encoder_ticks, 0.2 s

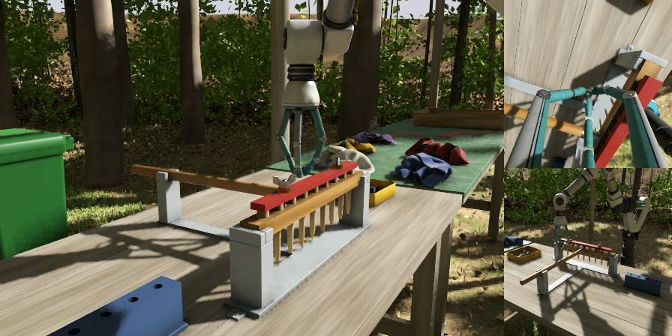R joints 151 26 102 106 38 47 -45, 237 -706 145, 0 -1 -100, -49 87 -1, 11, tips 0 -11 199, 9 6 199, -11 8 199. Torso joints 315. Base. Camera 636 206 369, -29 -93 -21, -95 30 -1
3766,2349,3207,3254,2481,2588,1539,11,0,-11,199,9,6,199,-11,8,199,315,0,0,2048

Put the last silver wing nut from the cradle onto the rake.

3826,2264,3149,3310,2419,2633,1462,0,0,0,195,-3,-1,194,4,-5,192,315,0,0,2048
